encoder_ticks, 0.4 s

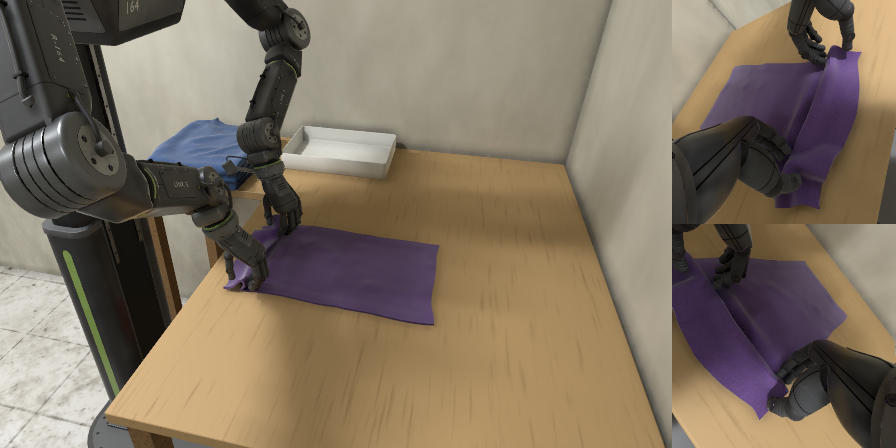R joints 36 37 -108 104 1 -59 90, 271 -102 29, -23 -6 -97, 94 24 -24, 26, tips 12 20 105, 17 58 105, 3 59 105, -11 59 102, -23 61 92. L joints 35 35 -104 102 5 -54 71, 274 77 30, -21 13 -97, -83 50 25, 27, tips 12 -20 104, 18 -59 105, 4 -59 105, -11 -60 102, -23 -61 92. Torso joints 940. Base. Camera 610 -766 612, -19 82 -54, 97 23 0
2455,2471,824,3231,2061,1373,3075,26,12,20,105,17,58,105,3,59,105,-11,59,102,-23,61,92,2444,2446,863,3211,2106,1434,2854,27,12,-20,104,18,-59,105,4,-59,105,-11,-60,102,-23,-61,92,940,0,0,2048

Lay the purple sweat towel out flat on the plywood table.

2460,2476,811,3248,2055,1363,3088,36,12,16,105,18,62,105,3,62,105,-11,63,102,-23,64,92,2441,2457,863,3229,2100,1426,2855,37,12,-15,104,18,-63,105,4,-63,105,-11,-64,102,-23,-65,92,940,0,0,2048
